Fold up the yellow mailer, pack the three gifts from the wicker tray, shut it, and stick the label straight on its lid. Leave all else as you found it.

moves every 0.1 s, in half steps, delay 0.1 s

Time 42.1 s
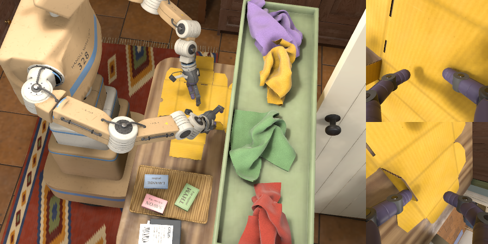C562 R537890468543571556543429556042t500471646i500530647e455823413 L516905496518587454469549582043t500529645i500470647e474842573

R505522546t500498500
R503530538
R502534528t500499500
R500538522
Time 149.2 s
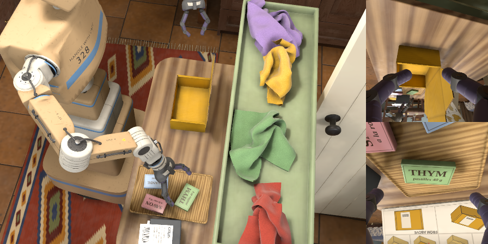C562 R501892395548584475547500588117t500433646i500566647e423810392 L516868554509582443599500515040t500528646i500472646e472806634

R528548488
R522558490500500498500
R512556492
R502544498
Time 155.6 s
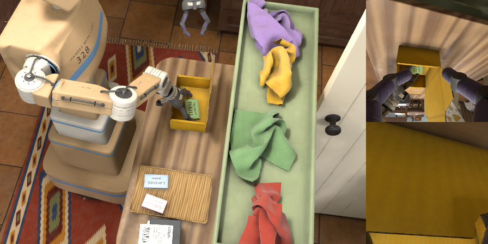C562 R512908487554584505490500600112t500436646i500564646e452822441 L516869554509582443599500515040t500528646i500472646e472806634

R490436500
R484412494e502434482
R478406486500502500500
R468418469
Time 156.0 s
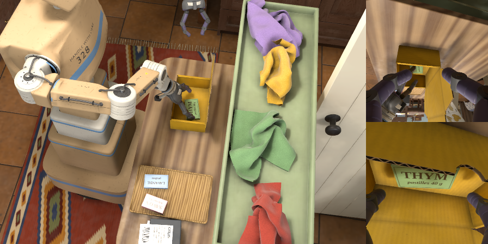C562 R511896487555584505490500600110t500436646i500563646e453814438 L516869554509582443599500515040t500528646i500472646e472806634

R455442445500504502500
R447468427500504502500
R441486415500504502500
R441496413500504502500
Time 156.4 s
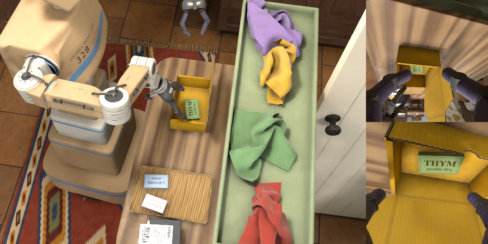C562 R501882475555584505493500600110t500436646i500563646e447804421 L516869554509582443599500515040t500528646i500472646e472806634

R439498411498504500500e455486421
R443500415498504500500e449488425
R443504411500506502500e439500419
R449510407e429506417
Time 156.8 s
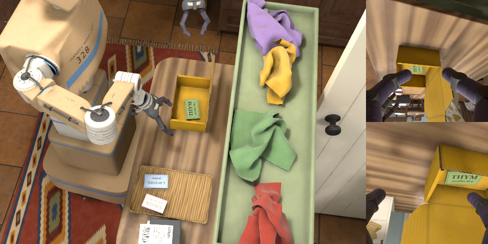C562 R488881456555583503495500600110t500436646i500563646e436803404 L516869554509582443599500515040t500528646i500472646e472806634

R455516405500504502500
R461522405500504500500
R465526405500504500500
R469526404498504500500
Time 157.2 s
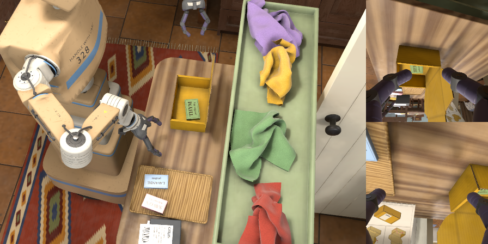C562 R479884435555584501499499600110t500436646i500563646e415808387 L516868554509582443599500515040t500528646i500472646e472806634

R471526406500504500500
R471528406500504500500
R471528404500504500500
R475520426500504500500
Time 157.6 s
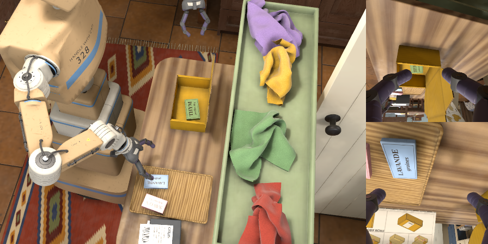C562 R473890414554584499502500600110t500436646i500563646e394814379 L516868554509582443599500515040t500528646i500472646e472806634

R488508468
R496504494
hold
hold
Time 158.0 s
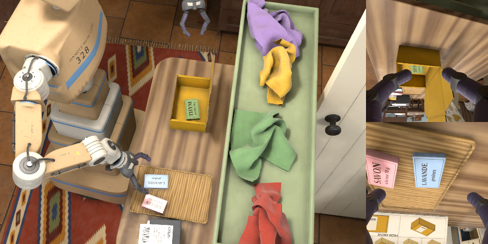C562 R471892407554584499503500600110t500436646i500563646e390814378 L516868554509582443599500515040t500528646i500472646e472806634

R506510500t500511500i500488500
R514520500
R516524502t500510500i500488500e524500502
R514522502t500506500i500489500
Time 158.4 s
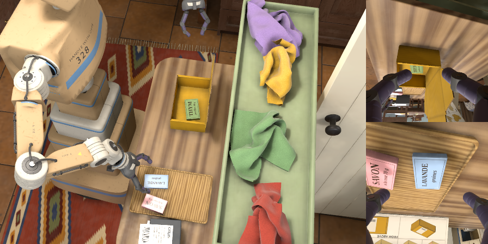C562 R473895407554584499503500600091t500446646i500553646e393815379 L516868554509582443599500515040t500528646i500472646e472806634

R514522500t500504500i500495500
R512524502498498500500t500505500i500495500
R508526502i500499500
R504528502t500504500i500485499
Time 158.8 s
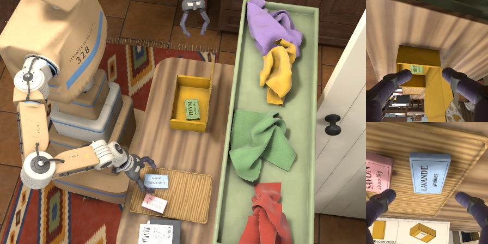C562 R476899407554584498502500600078t500451646i500546646e397817380 L516868554509582443599500515040t500528646i500472646e472806634

R502526500t500501500i500499500
R500524500i500499500
R498520500t500502500i500506500
R498516500i500503500
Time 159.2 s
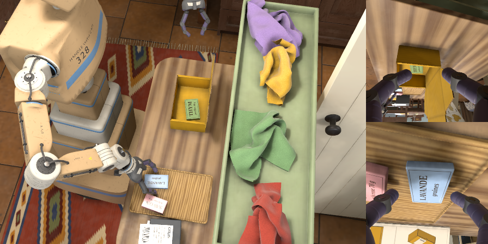C562 R477905407554584498502501600072t500453646i500541646e398819380 L516868554509582443599500515040t500528646i500472646e472806634

R498514500
R498510500
R498506500
hold
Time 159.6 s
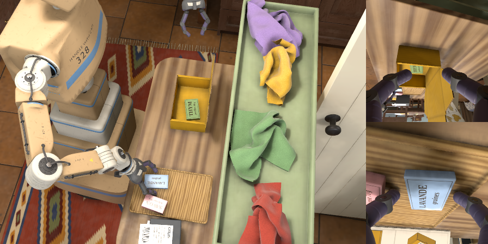C562 R477907407554584498502500600072t500455646i500543646e398820380 L516868554509582443599500515040t500528646i500472646e472806634

hold
Rt500505500i500495500
hold
Rt500505500
Rt500505500i500495500
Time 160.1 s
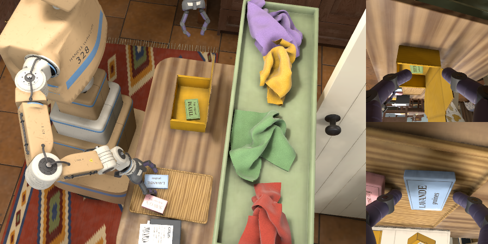C562 R477907407554584499502500600066t500460646i500542646e398820380 L516868554509582443599500515040t500528646i500472646e472806634

Rt500505500i500495500
Rt500505500
Rt500505500i500495500
Rt500505500
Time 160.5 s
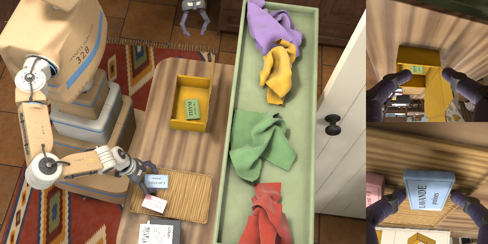C562 R477907407554584499502500600058t500465646i500539646e398820380 L516868554509582443599500515040t500528646i500472646e472806634

Rt500505500i500495500
Rt500505500i500500501
Rt500502500
Rt500504499i500493500
Rt500507498i500486498
Rt500511497i500482497
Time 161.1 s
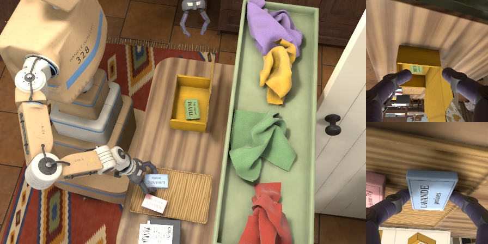C562 R477907407554584499502500600051t500470646i500537647e398820380 L516868554509582443599500515040t500528646i500472646e472806634

R500482508
R504442522t500511497i500481496
R511426546500498498500
R517436574500496500500e556466515
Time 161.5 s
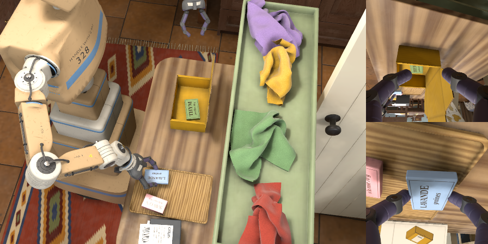C562 R478899410555584499502500600048t500471646i500535646e399818380 L516868553509582443599500515040t500528646i500472646e472806634

R521454592500496502500e584468527
R526460600500496500500e597464539
R526462602500496500500e599466552
R526466600e599470564
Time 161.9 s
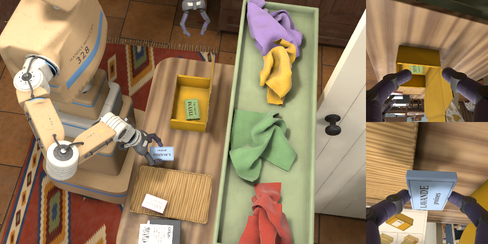C562 R483887433555584501498500600048t500471646i500535646e419810389 L516868554509582443599500515040t500528646i500472646e472806634

R532474600500496500500e595472573
R538482599500496500500
R544490599500496500500
R548498599500496500500
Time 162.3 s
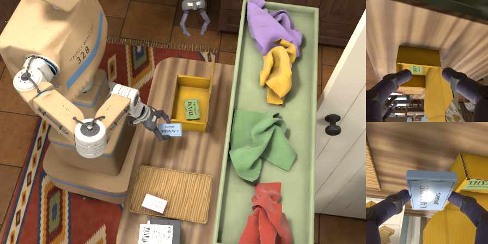C562 R492883455555584502496500600048t500471646i500535646e438805406 L516868554509582443599500515040t500528646i500472646e472806634

R550502597500496500500
R549504593500496500500e547502589
R549510591500494498500e541506587
R551518591e533512591
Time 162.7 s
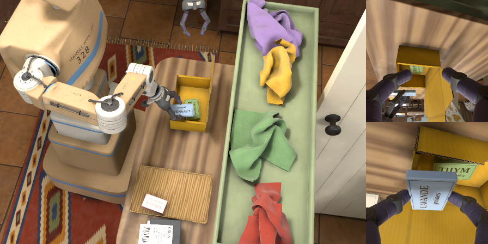C562 R503884476554584504493501600048t500471646i500535646e449806426 L516868554509582443599500515040t500528646i500472646e472806634

R545542573502496498500
R533574543
R522588518
R512580502
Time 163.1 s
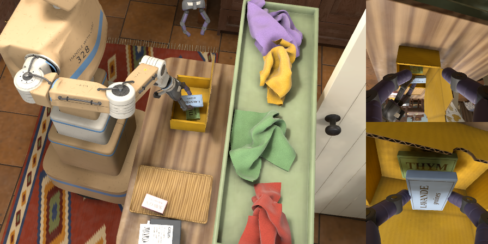C562 R511895487554584505491500600048t500471646i500535646e453813438 L516869554509582443599500515040t500528646i500472646e472806634

R504556496
R500526494
hold
hold
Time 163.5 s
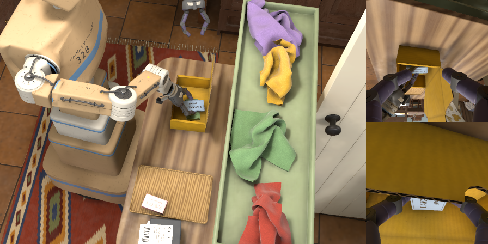C562 R513904488555584505491500600048t500471646i500535646e452821440 L516868554509582443599500515040t500528646i500472646e472806634

hold
Rt500506499i500491499
R498504498t500499500i500499500
Rt500498500i500502500
Rt500496500i500504500
Rt500487500i500510500
Rt500485500i500511500
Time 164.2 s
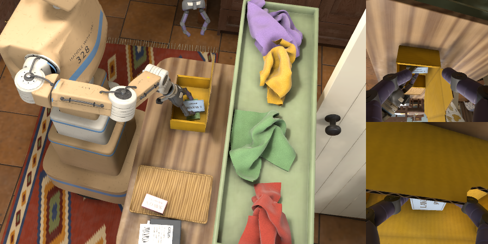C562 R513904487555584505491500600056t500466646i500539646e452821440 L516869554509582443599500515040t500528646i500472646e472806634

Rt500485500i500512500
Rt500491499i500509500
R498502498t500498500i500503500
R498498498t500503500i500495500
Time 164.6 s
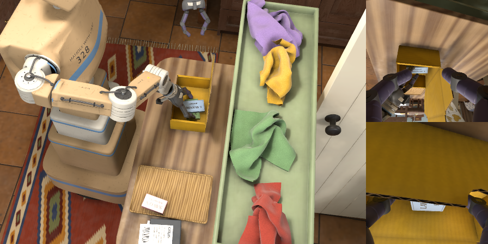C562 R513905487554584505491500600082t500451645i500550646e452821440 L516869554509582443599500515040t500528646i500472646e472806634

R494474498t500505501
R488436500i500495500e502454494
R480412492e500434484
R472412476498504502500
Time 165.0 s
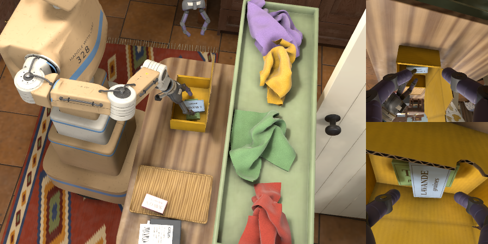C562 R510893487555583505491500600072t500456646i500544646e453813437 L516869554509582443599500515040t500528646i500472646e472806634

R461430455498508502500
R451458433500510500500
R445480417500512500500
R445494413500514502500
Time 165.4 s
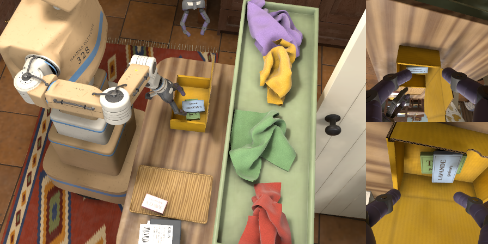C562 R502882476555583502497500600071t500456646i500544646e450806429 L516868554509582443599500515040t500528646i500472646e472806634

R445498413500514502500e467476435
R443498409500514502500e463464439
R445500407498514502500e457474437
R451508409498514502500e453494435
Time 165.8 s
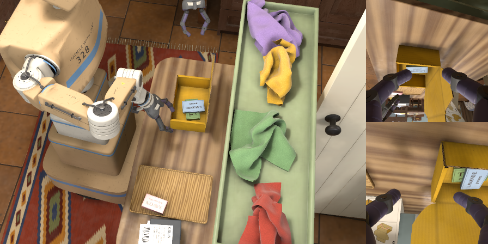C562 R489881454555584496508500600071t500456646i500544646e440801410 L516869554509582443599500515040t500528646i500472646e472806634

R459510407500514500500e445502431
R464514403500514500500
R468518402500514502500
R472520402500514500500
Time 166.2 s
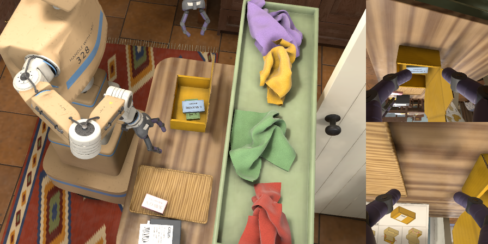C562 R482884433554584490518500598071t500456646i500544646e426803394 L516868554509582443599500515040t500528646i500472646e472806634

R475520404500514500500
R472520402500514500500
R472520402498514500500
R474522402498514500500
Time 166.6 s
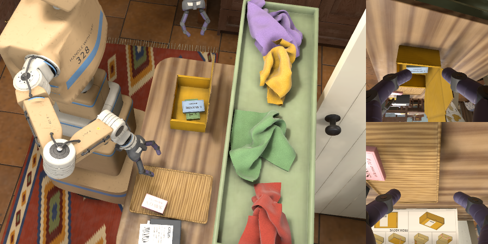C562 R476888411552584484529500596071t500456646i500544646e407809383 L516868554509582443599500515040t500528646i500472646e472806634

R475520404500514500500
R475520404500514500500
R479514426500510498500
R489508466
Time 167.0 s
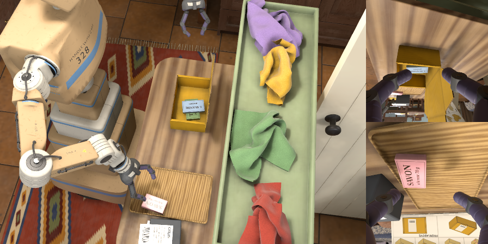C562 R472891393550584480537500593071t500456646i500544646e395812379 L516868554509582443599500515040t500528646i500472646e472806634

hold
hold
hold
R514518488t500502500i500495500
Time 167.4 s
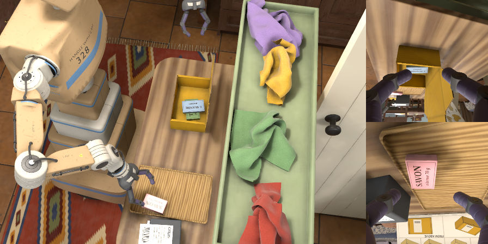C562 R471892390551584480538500593071t500456646i500544646e391813379 L516868554509582443599500515040t500528646i500472646e472806634

R528536476t500513499i500480498
R526548476t500504500i500492500
R516552484t500516497i500478496
R506544494t500495500i500509501
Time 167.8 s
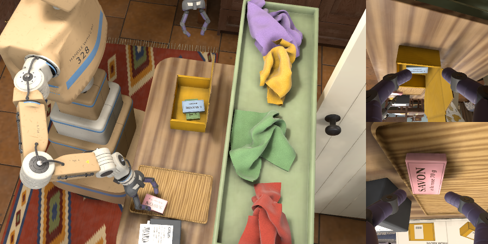C562 R477901386550584480538500593048t500465646i500530645e396816380 L516869553509582443599500515040t500528646i500472646e472806634

R500534500i500510501
R500518506e514500504
R500516510i500513502
R504506512i500506501
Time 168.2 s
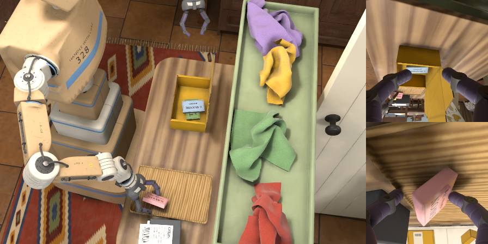C562 R478905387551584480538500593063t500459646i500539646e398817380 L516868554509582443599500515040t500528646i500472646e472806634

R500508510i500502500
R498512508i500499500
R498514506t500503500
R498514506502500502500t500504500
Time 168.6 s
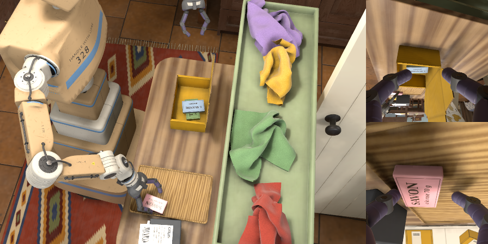C562 R478906388551583478538501593069t500456646i500541647e400818381 L516868554509582443599500515040t500528646i500472646e472806634

Rt500506501
hold
Rt500507501
R496510502t500508500
R496502502t500509500
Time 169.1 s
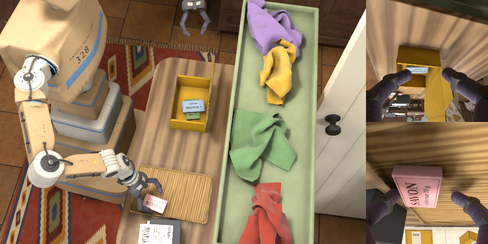C562 R478906388550583477538503592068t500456646i500541647e401818381 L516869554509582443599500515040t500528646i500472646e472806634

R496494504t500509500
R500492508t500504500
R504494516t500498500
R506500520t500496500
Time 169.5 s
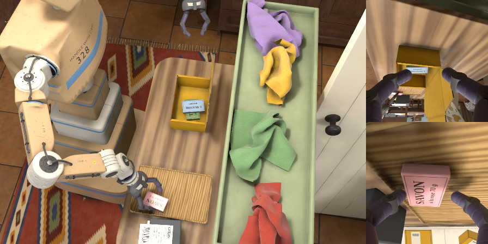C562 R478905389550584479538501592060t500464646i500541647e401817381 L516868554509582443599500515040t500528646i500472646e472806634

R504504516
R502510512t500498500
R500514506
R498512500
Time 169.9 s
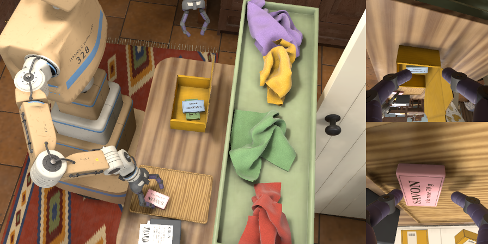C562 R479906392550584479538500593065t500459646i500541647e403818382 L516868554509582443599500515040t500528646i500472646e472806634

R498508498
hold
R498504500
hold
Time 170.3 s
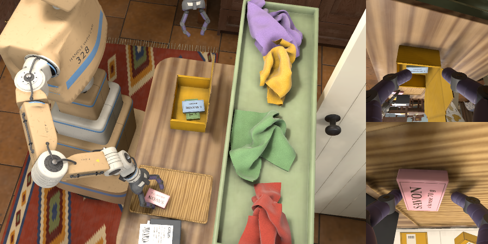C562 R479907392550584479538500593064t500459646i500540646e403819382 L516868554509582443599500515040t500528646i500472646e472806634

hold
Rt500505500i500495500
hold
Rt500505500
Rt500505500i500495500
Rt500505500i500495500
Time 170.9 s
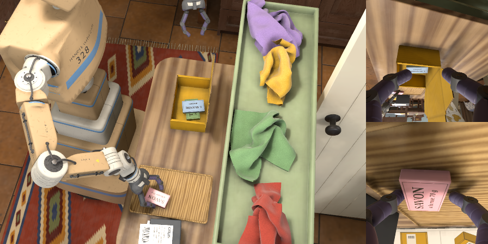C562 R479907392550584479538500593057t500463646i500537646e403819382 L516868554509582443599500515040t500528646i500472646e472806634

Rt500505500i500495500
Rt500505500i500495500
Rt500506499i500495500
Rt500501499i500495500
Rt500504499
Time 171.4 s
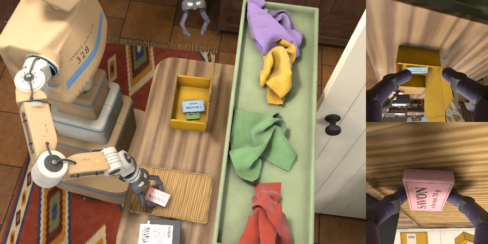C562 R479907392550584479538500593049t500468646i500533647e403819382 L516868554509582443599500515040t500528646i500472646e472806634

Rt500508498i500489498
Rt500513497i500484496
R498482508i500483496
R502444522500498500500i500482496
R509428548500492500500
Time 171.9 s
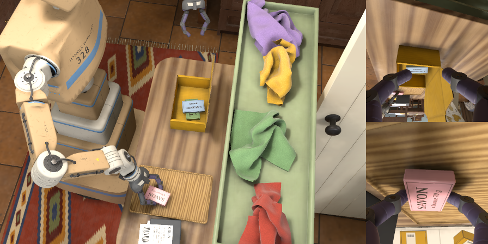C562 R480902394551584480537500593047t500469646i500532646e403817381 L516868553509582443599500515040t500528646i500472646e472806634

R515442576498488500500i500483496e544470515
R519460594498486500500e564474527
R522468604500486500500e577472533
R522472602500486500500
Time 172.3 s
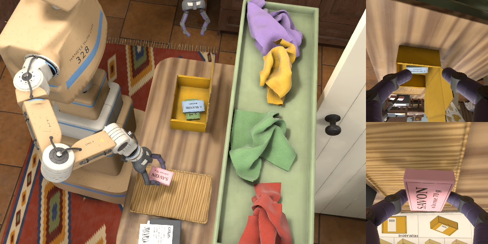C562 R483892410552584484529500596047t500469646i500532646e410812384 L516868554509582443599500515040t500528646i500472646e472806634

R522472604500486500500
R522472604500486500500
R520476602500484502500
R524478602500484502500
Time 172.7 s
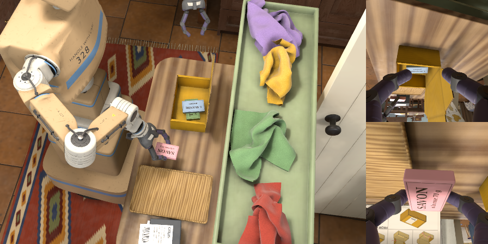C562 R489886435554584490517500598047t500469646i500532646e430807397 L516868554509582443599500515040t500528646i500472646e472806634

R530484604500486500500e565478575
R532492598500486500500
R538498597500484500500
R542500597500484500500
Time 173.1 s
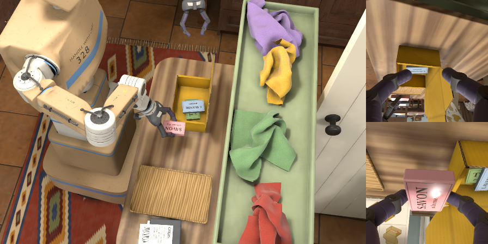C562 R496883457554584496506501600047t500469646i500532646e443805413 L516868554509582443599500515040t500528646i500472646e472806634

R542502599502486500500
R542506597502486498500
R541510593500486498500e529510578
R539530579500486498500e521518572 Le504496496
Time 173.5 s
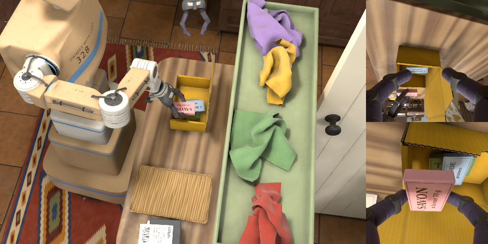C562 R506884479554584502496501600047t500469646i500532646e451807431 L516868554509582443599500515040t500528646i500472646e472806634

R533562557502490498500
R524576530502494498500
R514572510
R506552498
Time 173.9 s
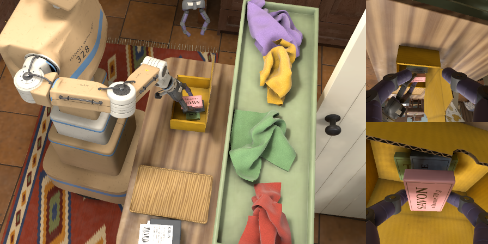C562 R512898488554584505491500600047t500469646i500532646e453817440 L516869554509582443599500515040t500528646i500472646e472806634

R500526494
hold
hold
Rt500506499i500491498
